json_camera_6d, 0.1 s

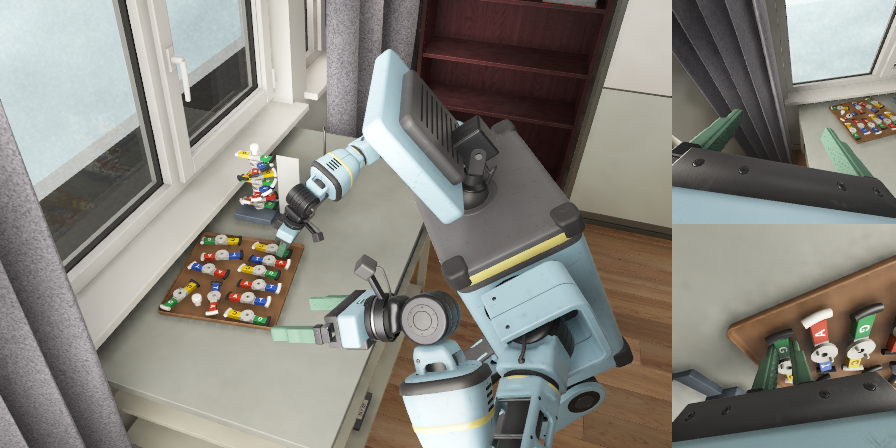R -157 77 1739, -33 68 66, -35 56 -75, 17. L -55 143 907, -89 7 45, 42 -24 88, 110. Base. Camera 1140, 0 -79 -61
{"right": {"position": [-0.157, 0.077, 1.739], "rotation": [0.879, 0.474, -0.051, -0.348, 0.565, -0.749], "gripper": 0.017}, "left": {"position": [-0.055, 0.143, 0.907], "rotation": [-0.170, -0.968, -0.182, 0.419, -0.238, 0.876], "gripper": 0.110}, "base": [0.000, 0.000, 0.000]}

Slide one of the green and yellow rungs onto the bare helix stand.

{"right": {"position": [-0.157, 0.074, 1.737], "rotation": [0.879, 0.474, -0.050, -0.347, 0.565, -0.749], "gripper": 0.000}, "left": {"position": [-0.055, 0.143, 0.907], "rotation": [-0.170, -0.968, -0.182, 0.419, -0.238, 0.876], "gripper": 0.110}, "base": [0.000, 0.000, 0.000]}
